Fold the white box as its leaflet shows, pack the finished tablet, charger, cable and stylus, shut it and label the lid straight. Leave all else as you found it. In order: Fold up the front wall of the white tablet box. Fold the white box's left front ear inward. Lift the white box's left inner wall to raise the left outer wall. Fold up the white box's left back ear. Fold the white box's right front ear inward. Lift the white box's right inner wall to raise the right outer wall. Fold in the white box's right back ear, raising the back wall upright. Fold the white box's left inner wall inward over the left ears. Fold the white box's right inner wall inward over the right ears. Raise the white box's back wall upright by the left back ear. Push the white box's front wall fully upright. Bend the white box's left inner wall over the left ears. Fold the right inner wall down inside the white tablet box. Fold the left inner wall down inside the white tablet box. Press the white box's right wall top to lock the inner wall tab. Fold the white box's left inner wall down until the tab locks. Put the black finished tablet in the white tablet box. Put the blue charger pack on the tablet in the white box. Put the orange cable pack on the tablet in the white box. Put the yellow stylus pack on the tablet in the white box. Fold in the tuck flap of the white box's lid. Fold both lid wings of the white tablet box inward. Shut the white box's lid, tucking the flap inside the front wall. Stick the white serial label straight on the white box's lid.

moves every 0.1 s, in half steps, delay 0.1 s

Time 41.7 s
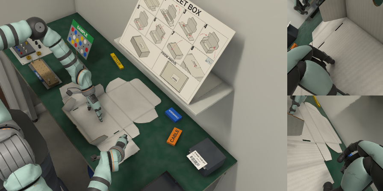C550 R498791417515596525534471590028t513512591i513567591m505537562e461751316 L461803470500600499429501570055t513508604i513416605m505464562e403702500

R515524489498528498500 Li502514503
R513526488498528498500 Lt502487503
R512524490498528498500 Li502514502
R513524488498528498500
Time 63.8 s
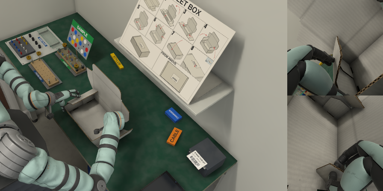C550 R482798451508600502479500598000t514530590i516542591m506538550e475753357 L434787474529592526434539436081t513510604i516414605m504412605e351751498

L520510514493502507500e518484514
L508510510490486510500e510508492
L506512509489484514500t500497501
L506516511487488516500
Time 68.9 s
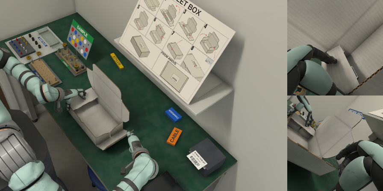C550 R505777416486587548478450584053t513498602i514584603m504545590e471748323 L439790477515598515429521433081t511510603i518419607m504407603e357747501

Rt499495500m499534508
Rt498497500i502501500m500517501
Rm500508500
hold
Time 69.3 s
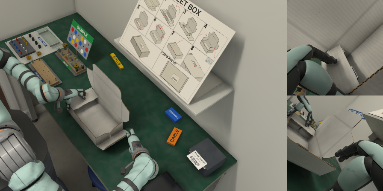C550 R505777416486587548478450584081t513491603i517588605m503586606e471748323 L439790477515598515429521433081t511510603i518419607m504407603e357747501

R500500502t500502501i500498501m500498500 Lt501496501i500498499
R498512500504500503500
R495524497507500504500t500505502m500498500
R495528497510500502500i500496501m500496500
R495528497510502502500t500507502i500494502m500498500
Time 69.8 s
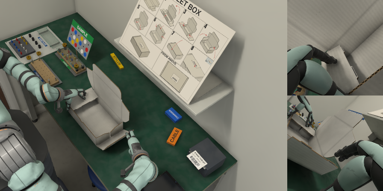C550 R504779416485586550478448583081t512491604i518587605m503587606e469750323 L439790477515598515429521433081t511511603i518419607m504407603e357747501

R494526501508502502500t500502500i500499500
R493524505t500503500i500497500m500496500
R493520507504500501500t500502499
R494518509t500503499i500495499m500494499
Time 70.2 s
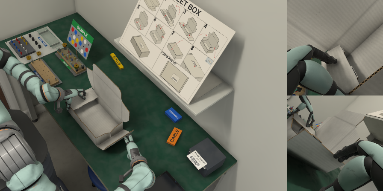C550 R503786415485582556480442579074t513497605i518583606m504584606e465754325 L439790477515598515429521433081t511511603i518419606m504407603e357747501

R494518511502500500500t500503500i500497500m500496500
R493516513502500500500t500505500i500495500m500495500
R486508520t500505500i500496500m500495500
R478498528i500494500m500495500
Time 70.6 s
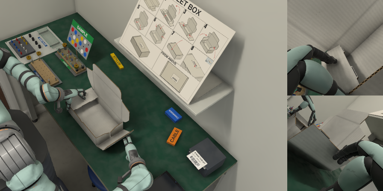C550 R501790417484580558480440577064t513501605i518578606m504578605e463757328 L439790477515598515429521433081t511510603i518418606m504407603e357747501

R473494531500500500500t500504500i500497500m500495500
R471496533t500504500i500496500m500495500
R464498537t500505500i500497500m500495500
R457498542i500497500 Lt502495502i500499500m499509503
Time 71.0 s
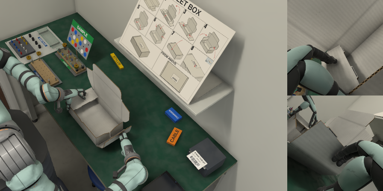C550 R496790423484580558480440577053t513506605i518572606m504572605e461759330 L439790477515598515429521433081t511508604i518419607m504407603e357747501

R452498545t500508500i500496500m500497500 Lt502496502
R451498547500500498500t501513499i500492499m500496499 Lt501497501
R450496545504504493500t500509499i500496499m500497499 Lt501498501i500499500
R453492541505506485500t500498500i500501500m500501500 Lt501496501
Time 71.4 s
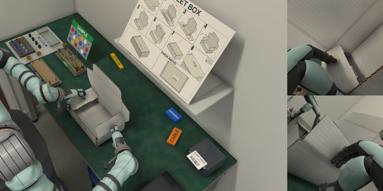C550 R486790432485580558480440577040t513514604i517566605m504567605e457762333 L439790477515598515429521433081t512508604i518417606m504406603e357747501

R453496539501500476500t499490500i501509501m500504500 Lt501497501
R460500537496494471500i501513502m500504501 Lt502495501i500501500
R474502527490492469500t500494500i502513501 Lt501493502i500503501m501509502
R483504515486492469500i502511500 Lt501497501i500501500m500505501
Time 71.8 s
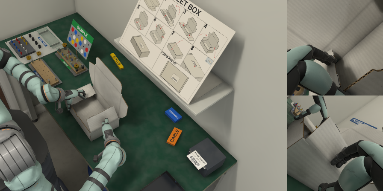C550 R478789440498581559471443577043t512511604i517564605m504569605e452764334 L439792477514598514429520432078t512505605i518418606m503412605e357747501

R488506508482490468500i502509500 Lt501499500m500503500
R493508505482490468500 Lt501506498i500493498m500497499
R493512505482492468500i502500501
R500498502500500502500i503497501 Lm500497500
